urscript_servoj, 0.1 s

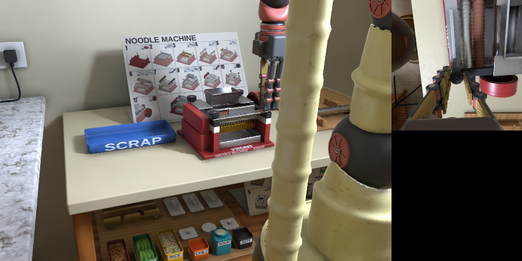R joints 8 -7 23 109 0 55 -101, 465 -58 133, -1 0 -100, 100 5 -1, 26. Torso joints 112. Camera -359 430 432, 87 -30 -38, -32 -95 0
servoj([0.1370, -0.1173, 0.4036, 1.9020, 0.0031, 0.9599, -1.7618])
rq_move(205)
set_torso([0.112])

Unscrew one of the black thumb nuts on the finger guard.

servoj([0.1349, -0.1178, 0.4044, 1.9003, -0.0044, 0.9616, -2.2790])
rq_move(178)
